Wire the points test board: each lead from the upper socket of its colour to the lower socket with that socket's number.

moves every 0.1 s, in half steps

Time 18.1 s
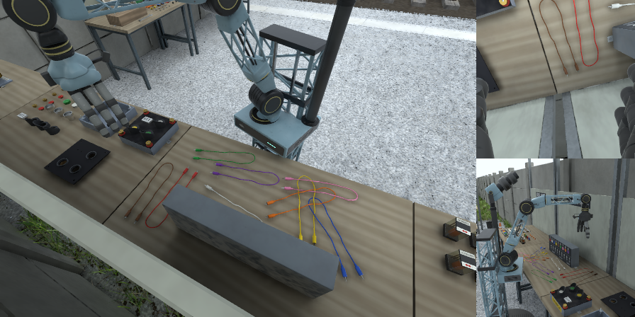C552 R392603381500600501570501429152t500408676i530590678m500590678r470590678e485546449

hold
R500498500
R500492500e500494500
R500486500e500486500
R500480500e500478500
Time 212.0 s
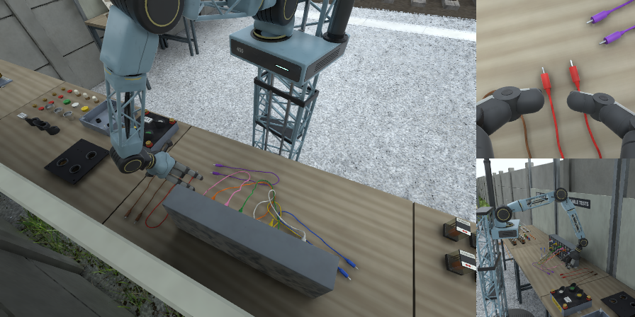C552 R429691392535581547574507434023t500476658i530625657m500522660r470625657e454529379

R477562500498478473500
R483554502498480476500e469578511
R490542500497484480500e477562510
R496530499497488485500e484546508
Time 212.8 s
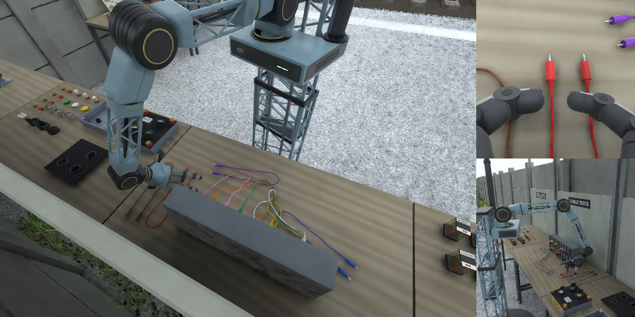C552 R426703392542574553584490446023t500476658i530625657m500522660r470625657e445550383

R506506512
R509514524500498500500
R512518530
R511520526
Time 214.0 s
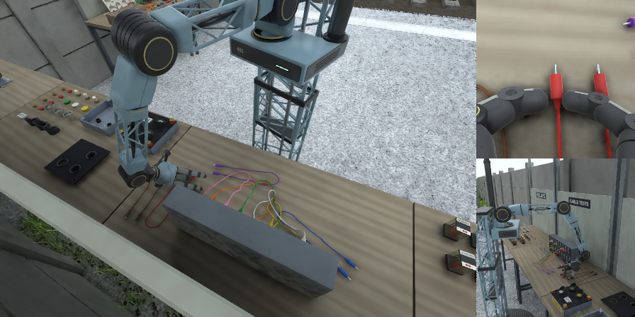C552 R428711399542574553584491447013t500480657i530625657m500516660r470626656e443555384

Rm500494500
Rt500503501m500500499
Rt500503501m500502500
Rt500504501
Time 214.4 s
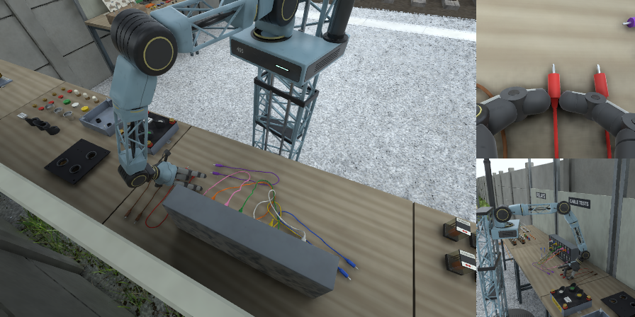C552 R428711399542574553584490447009t500483657i530625657m500515660r470626656e443555384

Rt500504500
R503502500t500504500
R501494498t500504500
R500484497t500501499i500499500m500494498r500498502
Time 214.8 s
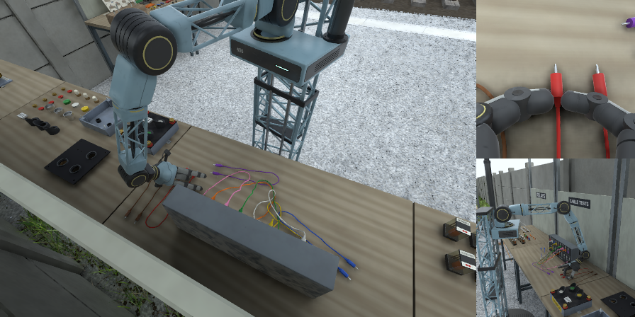C552 R429710399542574553584490447007t500486658i530625657m500516660r470625656e443555384

R498474493t500507495i500496503m500485492r500495505
R496468492t500507495i500493506m500483491r500493506
R493460490t500506496i500492506m500488494r500492507
R493454490t500507495i500492506r500492506
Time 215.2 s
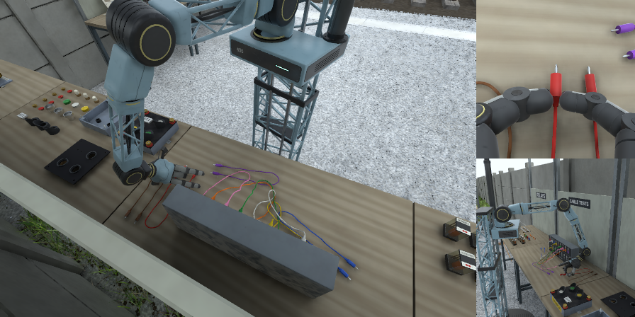C552 R427702397542574553584490447006t500485658i530617663m500514660r470618663e444549384

R496470495i500492506r500492506
R498488499t500508495i500492505r500492506
R500500500i500492505r500492505
Ri500492505r500492505
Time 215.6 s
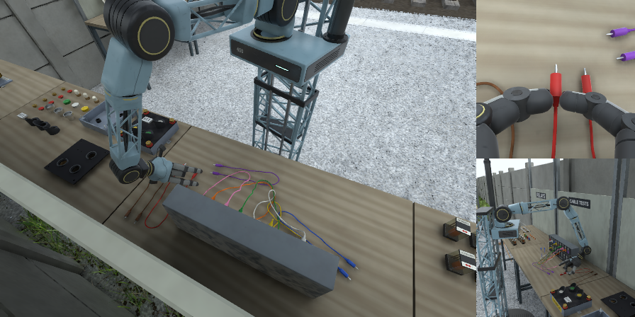C552 R427700397542574553584490447006t500485658i530608669m500514660r470608670e444545384

Ri500492505r500496502
Ri500492505r500495503
Ri500491504r500495503e489498511
Re471492531
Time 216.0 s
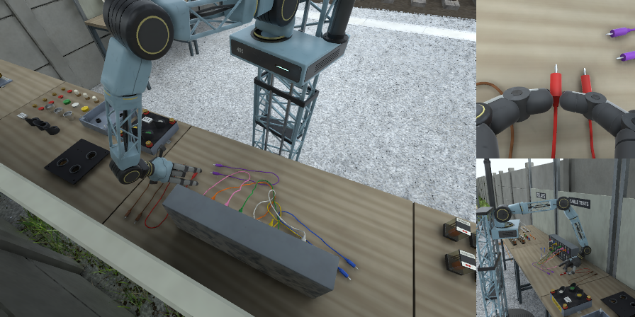C552 R427700397542574553584491447006t500485658i530598675m500514660r470602673e443546385

Ri500495502e461494541
Re462494544
Re460500545
Re462500546
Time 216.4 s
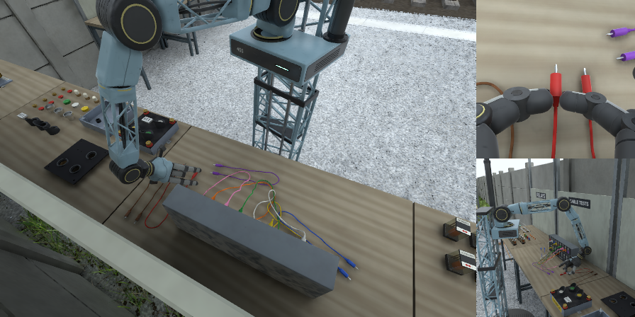C552 R427700397542574553584491447006t500485658i530595676m500514660r470601674e435545394

R499498502e463504545
Re461506551
Re464506550
Re465512549
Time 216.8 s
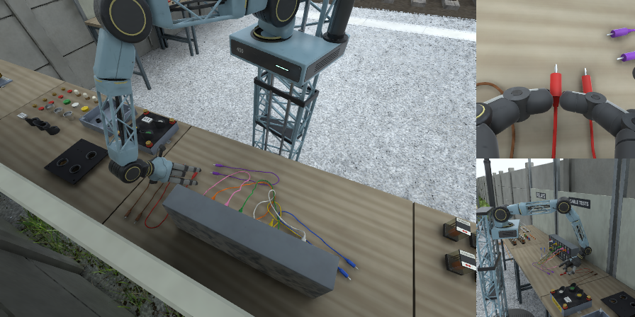C552 R427700397542574553584490447006t500485658i530595676m500514660r470601674e428546404

R502500501e467512550
Re466516554
Re468520551
Re470522552
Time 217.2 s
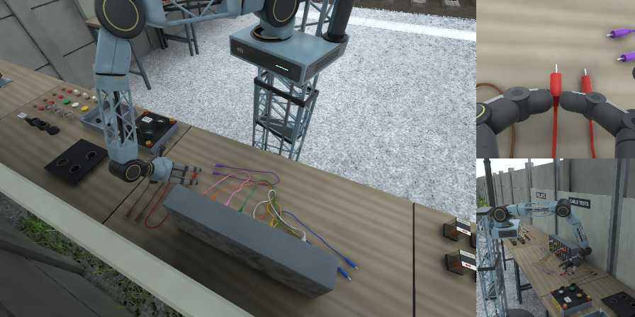C552 R427700397542574553584490447006t500485658i530595676m500514660r470601674e421549415

R500500500e471524554
Re473530552
R499498502e474530553
Re476534555
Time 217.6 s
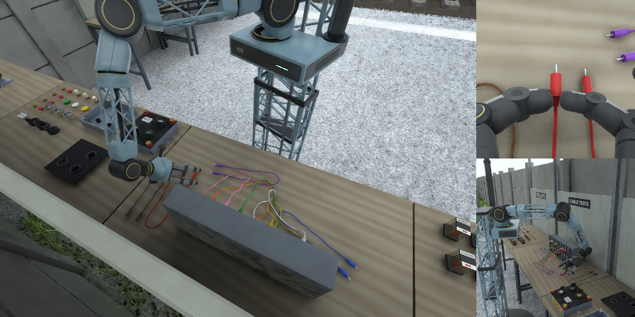C552 R427700397542574553584490447006t500485658i530595676m500514660r470601674e415555426

Re478538551
Re481542551
Re479550560
Re475568579
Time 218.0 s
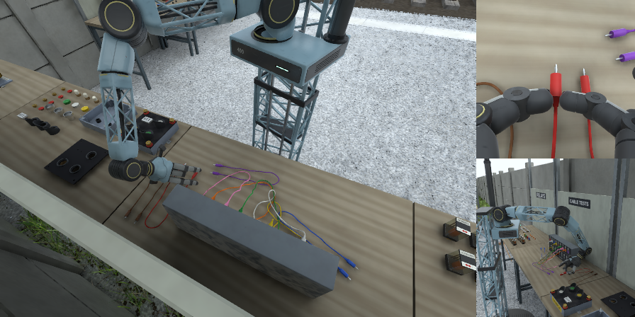C552 R428700396542574553584490447006t500485658i530595676m500514660r470601674e412561435

R497500508t500509494m500487494e483556565
R498492503500508497500i500499501m500487493r500499500e490528546
R503486500496518495500t500508495m500489495e490512543
R510476497495528494500m500489494r500499500e489494550
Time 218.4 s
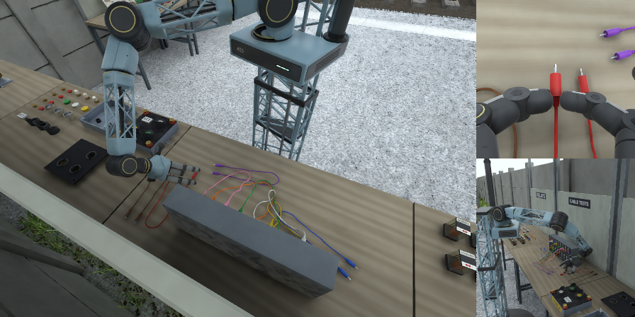C552 R427698397547574548579488440006t500485658i530594677m500514660r470599675e409568447

R522468494493534492500t500509494m500488493r500498501e488490561
R535462487492536494500r500497501e489484564
R545460481492536494500t500510493i500501499m500485492r500497501e490484566
R550460481492538494500t500512492m500482490e493482562
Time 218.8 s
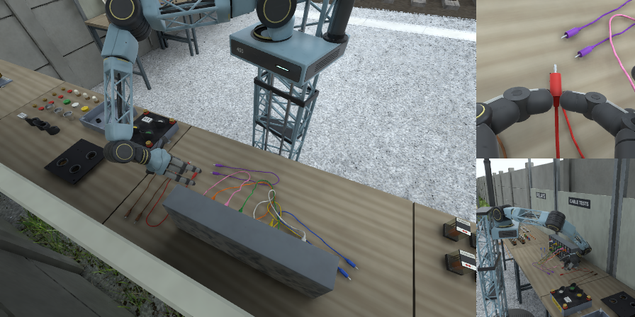C552 R436690393560574529561481423006t500485658i530594677m500514660r470596676e406565460

R556464480492538494500t500513491m500480488r500498501e495484566
R558462477492538494500t500515490m500478486
R564466476492538494500t500516489m500475484
R565466474491538496500e499488564
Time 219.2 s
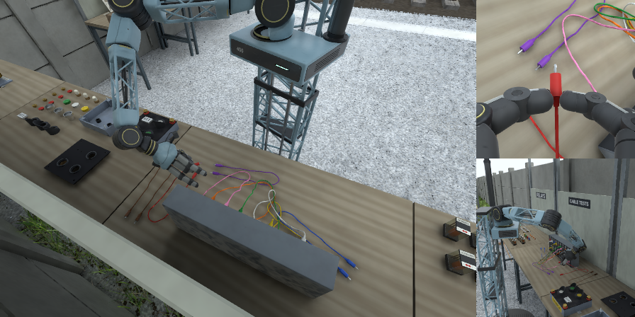C552 R449682388568573507537475410006t500485658i530595676m500514661r470595676e406561473

R568470474491538496500t500517489m500474484e500494566
R569470472490538497500t500517488
R570470471490538497500
R573474470490538497500
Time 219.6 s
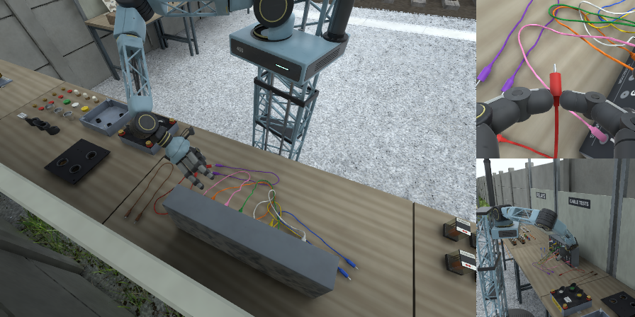C552 R463676381568572484511469406006t500485658i530595676m500514661r470595676e406557484

R575476472491538498500e504484538
R575480472490538500500e503482525
R573482470489538501500e503474502
R572484472490536500500
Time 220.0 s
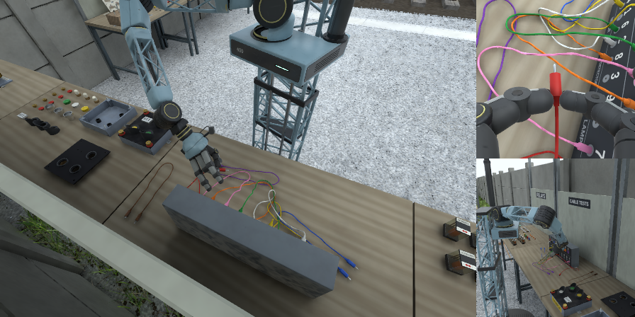C552 R479672374560570461485462409006t500485658i530595676m500514661r470595677e407552487

R571484474492534501500
R565488474492532501500
R562490475492530504500
R558492477493530502500e516432371
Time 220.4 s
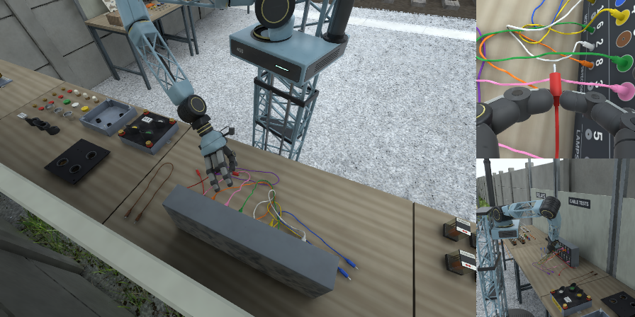C552 R492669368548568445465457417006t500485658i530595676m500514661r470595677e407540472

R555494477493528502500e521444365
R555494477492528504500e524470370
R555496477494528505500
R562498475494532505500
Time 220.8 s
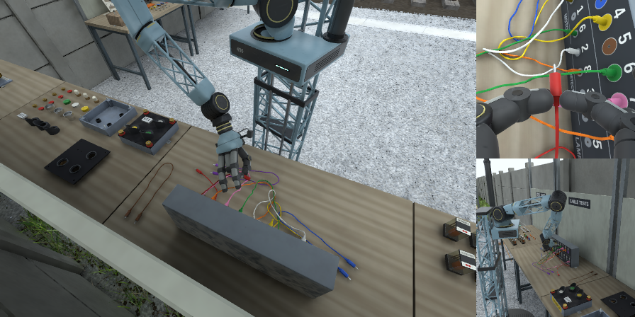C552 R503667363534565432449452428006t500485658i530595676m500514661r470595677e412533445

R568498471494534505500
R569500470494536508500
R569502470494538508500
R569506470494538508500e546620384
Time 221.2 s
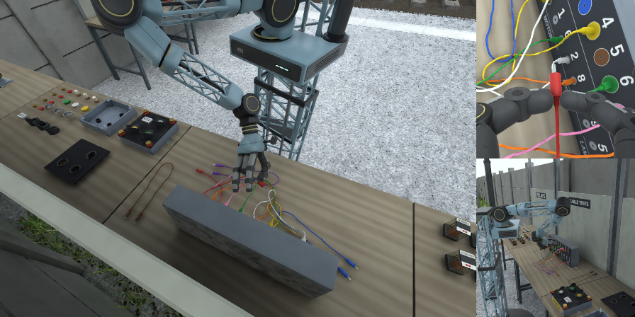C552 R517667356512563423434447447006t500485658i530595676m500514661r470595677e419546419

R568508471494536508500
R566508470494536508500
R564510469494536508500e576638407
R563512467496538509500m500474482e586638414
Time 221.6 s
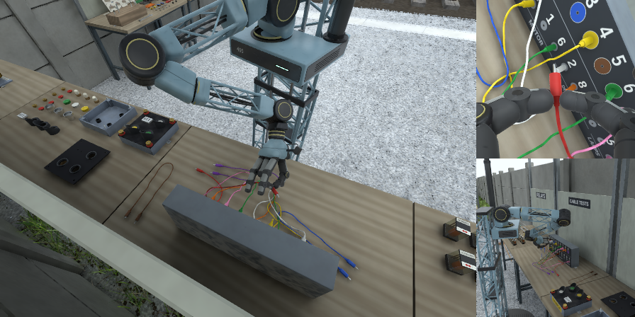C552 R529669349488560421425442467006t500485658i530595676m500514661r470595677e432573398

R560516468496538509500e597634423
R558518467496538509500e604628433
R552518469496534509500e599608447
R535514477497526508500e574576466
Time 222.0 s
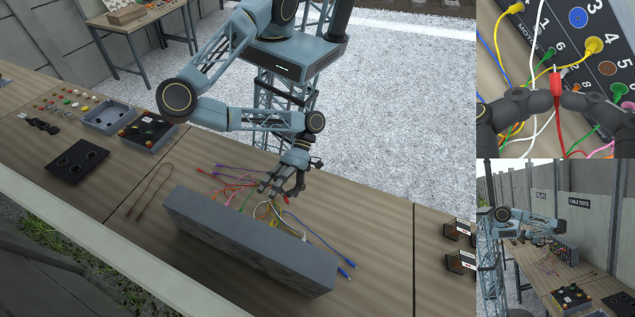C552 R540672343465557426423437488006t500485658i530595676m500514661r470595677e451598384

R522512484498518506500t500515490i500499501m500476484r500499500e552542475
R516510489498514503500t500513491i500498501m500479486e550508465
R517510488499512502500t500510493i500495502m500484490r500496501e558468444
R517510488500512503500t500509494i500497501m500485491r500498501e578428421
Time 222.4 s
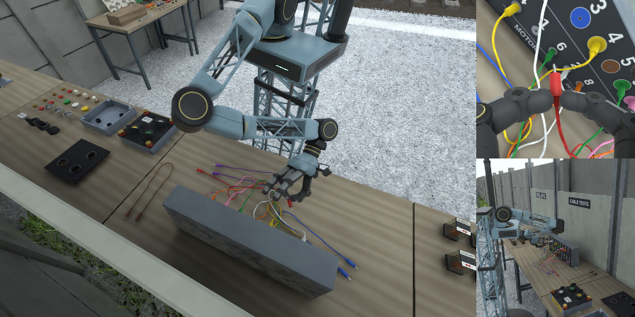C552 R543674340456555429424435497006t500485658i530592677m500514661r470592677e463600376

R518510483499516504500t500511493i500499500m500482489r500500501e598416414
R523514477501522506500t500513492i500502499m500479487r500502499e611434424
R526520472501528506500t500515490m500476484e613456438
R527528465501532508500t500517489i500502499m500474482r500501499e611476451
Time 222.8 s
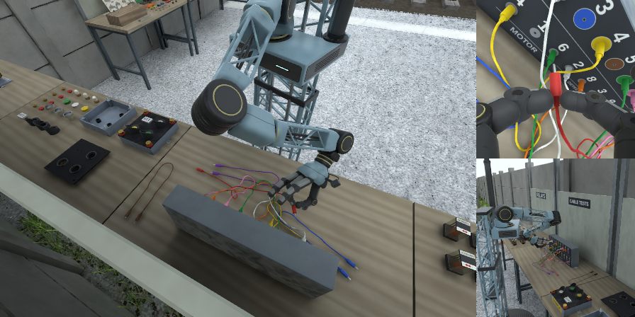C552 R547678335442552437428432510006t500485658i530593677m500514661r470593677e485586359

R524534458501536508500e606492463
R518544453501538508500m500474481e599502473
R509550449501538508500t500516489e593498478
R497552445502532507500e585490482
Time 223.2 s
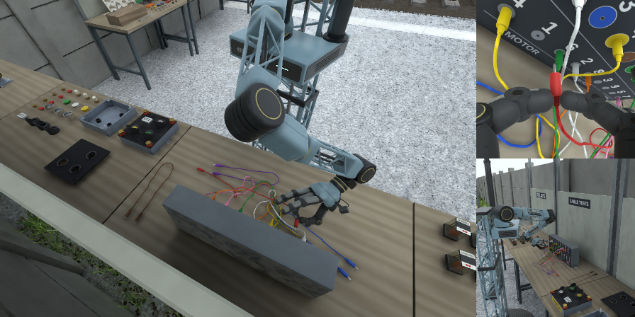C552 R549688325424547455438427529006t500486658i530594676m500514661r470594676e507585353

R489550441502524504500e574486486
R485544448502512501500e559482489
R483536457501504498500e540482493
R488520473t500517489m500472481e521486496
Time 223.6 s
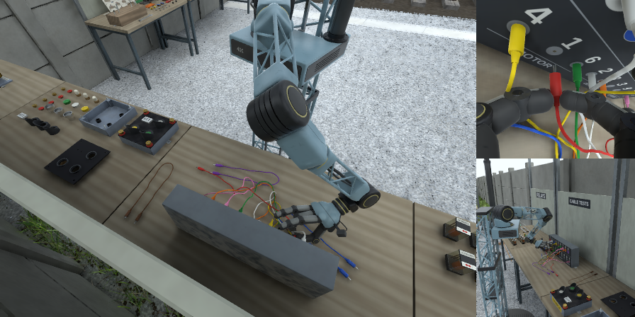C552 R546697315419545463443425534006t500486658i530594676m500514661r470594676e521583350

hold
R500500500m500473482
Rt500514492i500498501m500478486r500498501
Rt500510494i500496502m500483490r500496502
